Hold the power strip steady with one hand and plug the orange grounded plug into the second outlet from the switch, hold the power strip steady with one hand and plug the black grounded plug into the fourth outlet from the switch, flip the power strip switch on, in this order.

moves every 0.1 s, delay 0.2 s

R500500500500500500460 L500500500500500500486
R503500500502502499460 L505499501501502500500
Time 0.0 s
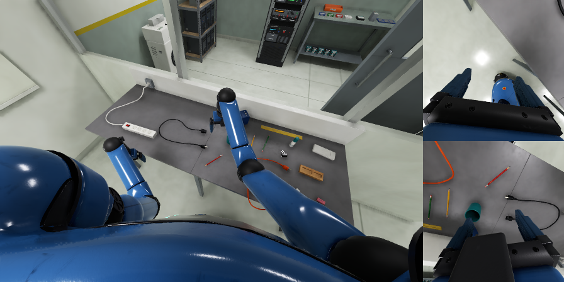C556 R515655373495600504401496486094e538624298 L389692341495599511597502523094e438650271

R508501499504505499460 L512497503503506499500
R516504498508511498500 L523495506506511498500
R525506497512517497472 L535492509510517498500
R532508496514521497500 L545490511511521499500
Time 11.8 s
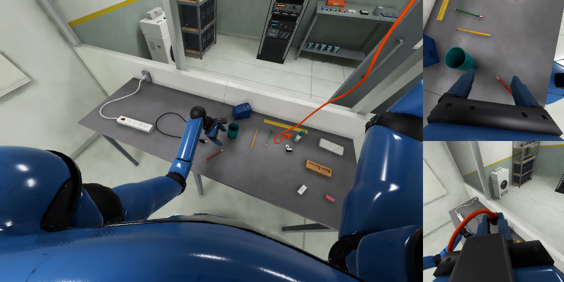C556 R595509361449533579584500554021e616568304 L518666366554584502472520406080e463643293

hold
hold
hold
hold
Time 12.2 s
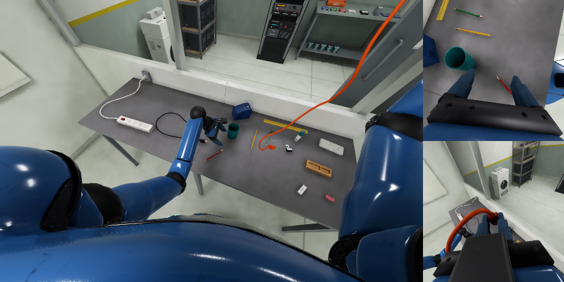C556 R595509361449533579584500554021e616568304 L518666366554584502472520406080e463643293

hold
hold
hold
hold
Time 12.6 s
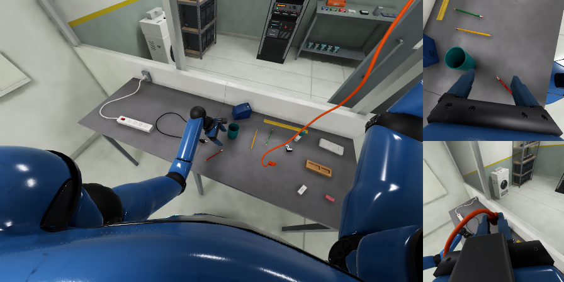C556 R595509361449533579584500554021e616568304 L518666366554584502472520406080e463643293

hold
hold
hold
hold
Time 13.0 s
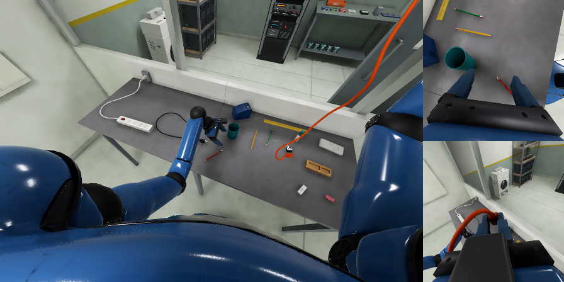C556 R595509361449533579584500554021e616568304 L518666366554584502472520406080e463643293

hold
hold
hold
hold
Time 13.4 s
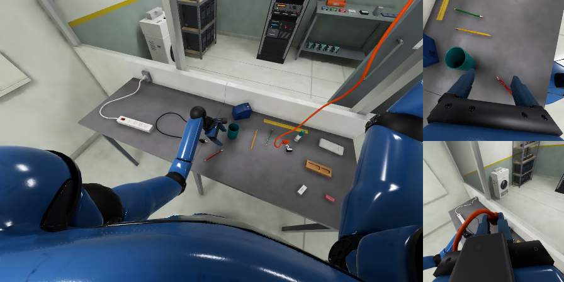C556 R595509361449533579584500554021e616568304 L518666366554584502472520406080e463643293

hold
hold
hold
hold
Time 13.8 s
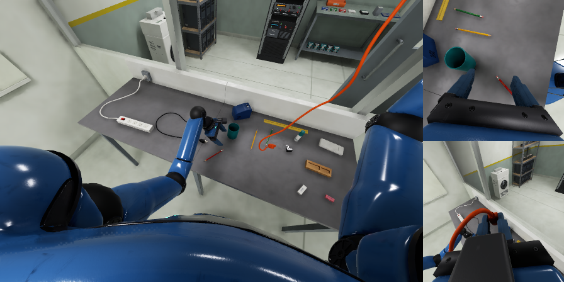C556 R595509361449533579584500554021e616568304 L518666366554584502472520406080e463643293

hold
hold
hold
hold
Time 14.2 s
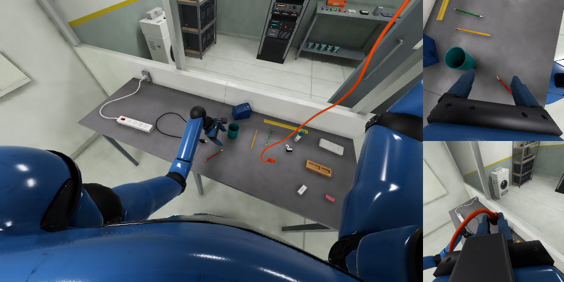C556 R595509361449533579584500554021e616568304 L518666366554584502472520406080e463643293

hold
hold
hold
hold
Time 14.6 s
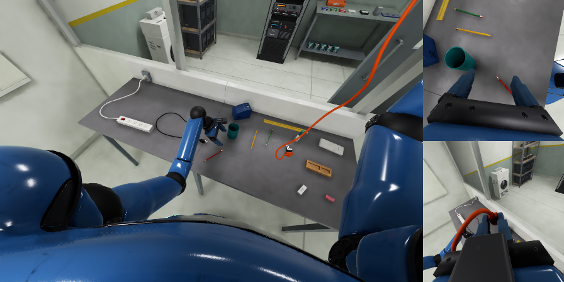C556 R595509361449533579584500554021e616568304 L518666366554584502472520406080e463643293

hold
hold
hold
hold
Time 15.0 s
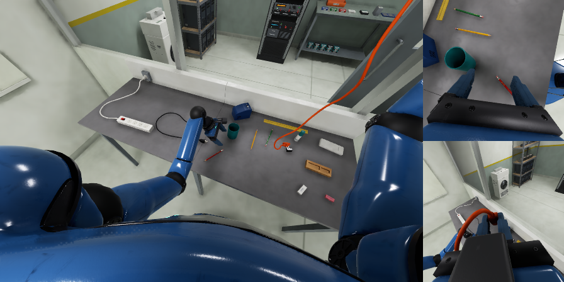C556 R595509361449533579584500554021e616568304 L518666366554584502472520406080e463643293

hold
hold
hold
hold
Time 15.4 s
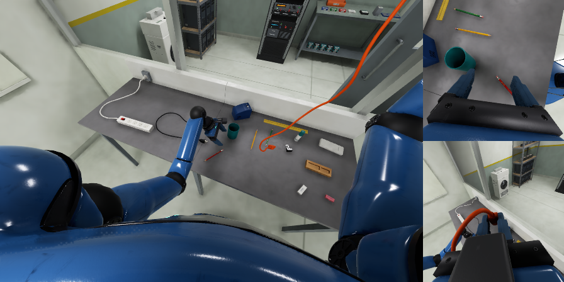C556 R595509361449533579584500554021e616568304 L518666366554584502472520406080e463643293

hold
hold
hold
hold
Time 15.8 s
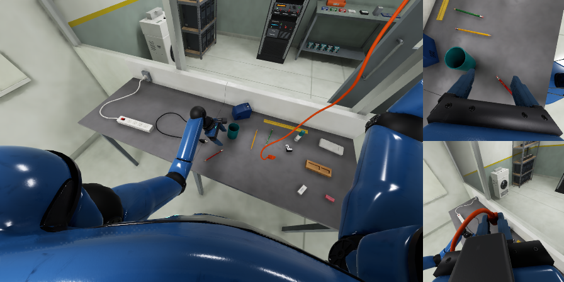C556 R595509361449533579584500554021e616568304 L518666366554584502472520406080e463643293

hold
hold
hold
hold
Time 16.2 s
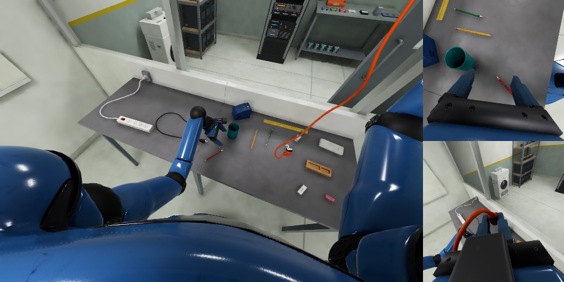C556 R595509361449533579584500554021e616568304 L518666366554584502472520406080e463643293

hold
hold
hold
hold
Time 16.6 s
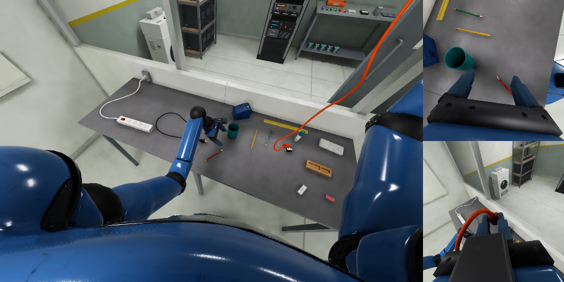C556 R595509361449533579584500554021e616568304 L518666366554584502472520406080e463643293

hold
hold
hold
hold
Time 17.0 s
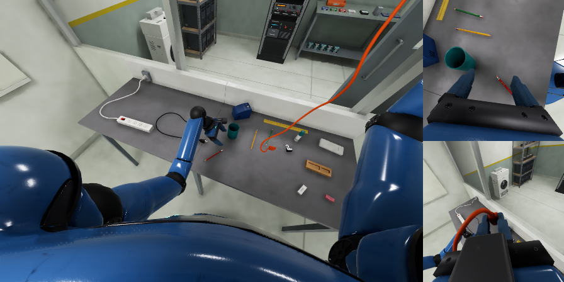C556 R595509361449533579584500554021e616568304 L518666366554584502472520406080e463643293

hold
hold
hold
hold
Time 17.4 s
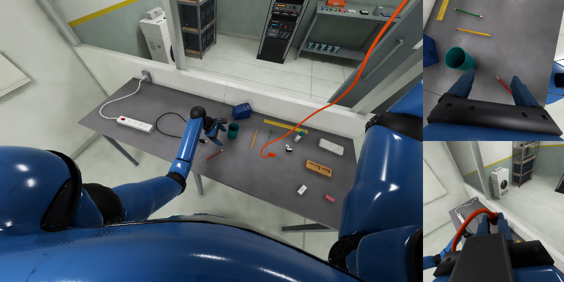C556 R595509361449533579584500554021e616568304 L518666366554584502472520406080e463643293

hold
hold
hold
hold
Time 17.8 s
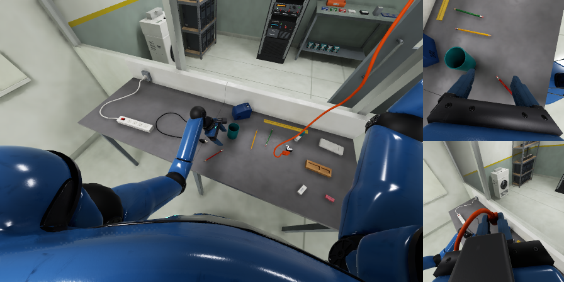C556 R595509361449533579584500554021e616568304 L518666366554584502472520406080e463643293

hold
hold
hold
hold
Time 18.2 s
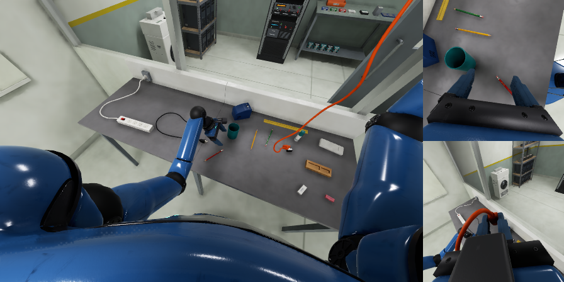C556 R595509361449533579584500554021e616568304 L518666366554584502472520406080e463643293

hold
hold
hold
hold
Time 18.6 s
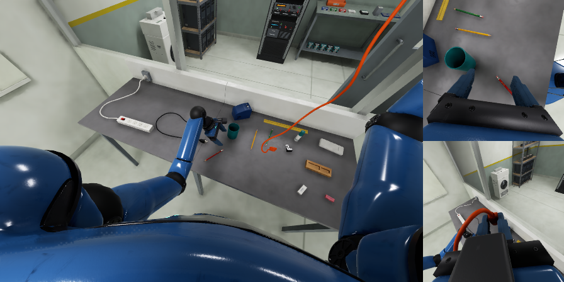C556 R595509361449533579584500554021e616568304 L518666366554584502472520406080e463643293

hold
hold
hold
hold
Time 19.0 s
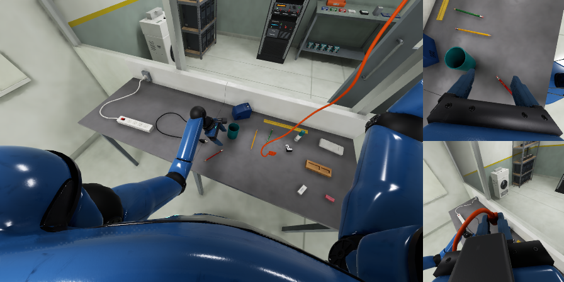C556 R595509361449533579584500554021e616568304 L518666366554584502472520406080e463643293

hold
hold
hold
hold
